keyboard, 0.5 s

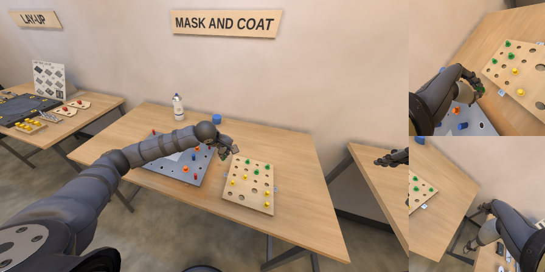R 478 317 193, 0 100 0, 31 0 95, 96, tips 15 -12 123, 21 106 124, 4 106 125, -13 107 122, -28 104 102. L 86 482 417, 1 100 0, -67 1 -75, 5, tips 15 -36 124, 23 -54 125, 6 -57 125, -10 -40 62, -21 -39 56. Base. Head 18 41. Camera 595, 0 66 75, 100 0 0

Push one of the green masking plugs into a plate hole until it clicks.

L> a87 f8 s4 q17 x5 thumb 0 -4 -1 index 0 3 -1 middle 0 4 -1 ring 0 0 -3 little 0 0 -3
